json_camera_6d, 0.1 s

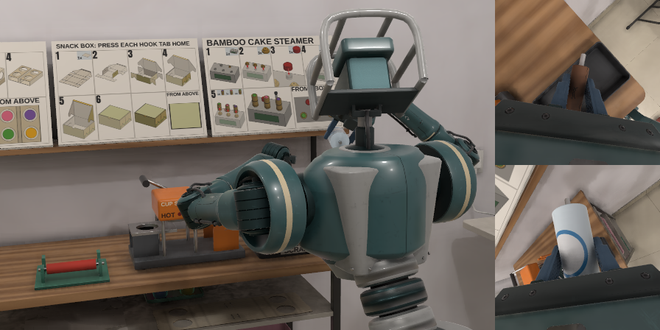R 252 -72 1821, -37 66 66, 89 46 4, 51. L 120 139 1835, 22 79 57, 78 21 -59, 25. Base. Camera 582, -2 -98 -19
{"right": {"position": [0.252, -0.072, 1.821], "rotation": [0.272, -0.600, 0.752, 0.889, 0.455, 0.041], "gripper": 0.051}, "left": {"position": [0.120, 0.139, 1.835], "rotation": [0.590, -0.573, 0.569, 0.777, 0.212, -0.592], "gripper": 0.025}, "base": [0.000, 0.000, 0.000]}

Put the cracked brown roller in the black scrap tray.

{"right": {"position": [0.253, -0.073, 1.820], "rotation": [0.272, -0.601, 0.752, 0.889, 0.456, 0.042], "gripper": 0.042}, "left": {"position": [0.137, 0.148, 1.834], "rotation": [0.701, -0.571, 0.428, 0.621, 0.191, -0.761], "gripper": 0.000}, "base": [0.000, 0.000, 0.000]}
